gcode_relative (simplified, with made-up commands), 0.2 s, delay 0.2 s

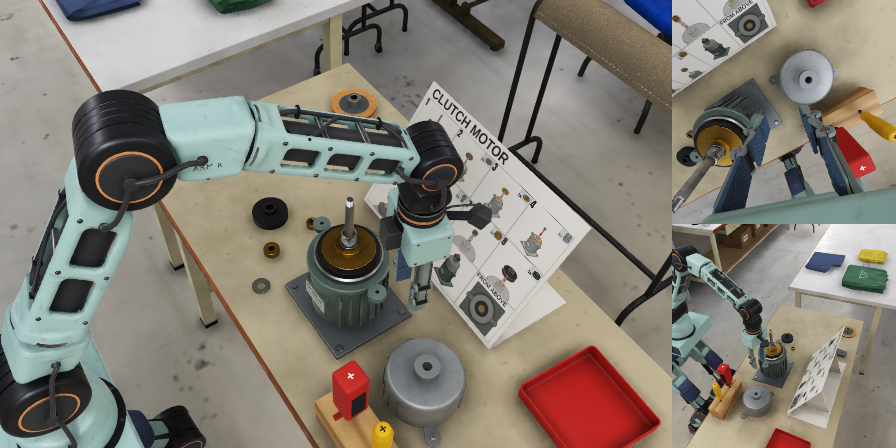R 543 -96 255, 1 0 -100, -28 -96 0, 46. Base. Camera 141 -516 1130, 33 52 -79, 84 -54 0

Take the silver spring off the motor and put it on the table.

G91 G1 X-1.8 Y32.1 Z33.7 A0.1 B0.2 C2.7 S46.4
